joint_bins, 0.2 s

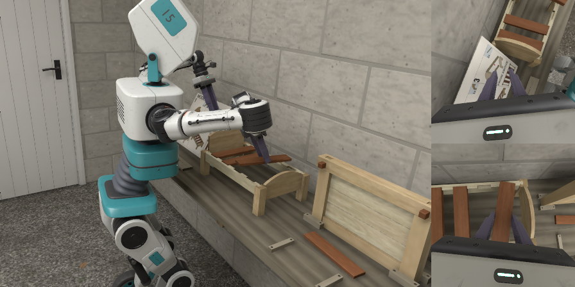R joints 115 51 -107 128 -102 79 82, 456 -195 178, 44 -3 -90, -5 -100 1, 47. L joints 107 71 -79 123 -72 84 4, 405 223 268, 27 -32 -91, -78 -62 -1, 34. Torso joints 316. Base. Camera -247 -1327 731, 37 86 -36, 92 -38 4

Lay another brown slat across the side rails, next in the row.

119 114 127 122 121 114 115 74 128 128 128 128 128 128 128 67 128 128 128 128
